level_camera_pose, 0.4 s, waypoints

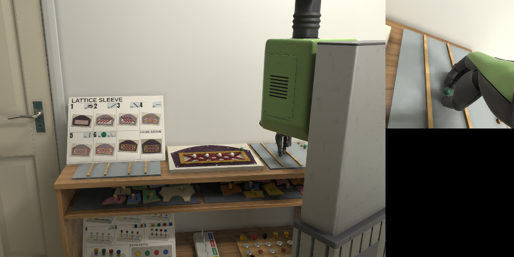R 398 525 1461, 3 100 4, 42 -5 91, 23, tips 15 28 124, 24 66 125, 6 66 125, -10 40 66. Base. Camera 548, 0 27 96, 100 0 0
R599631615503600504542495591023t500500500i500500500m500500500r500500500 B500500500

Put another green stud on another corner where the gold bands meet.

R600631615503600504542495591012t501506501i500495500m500493500
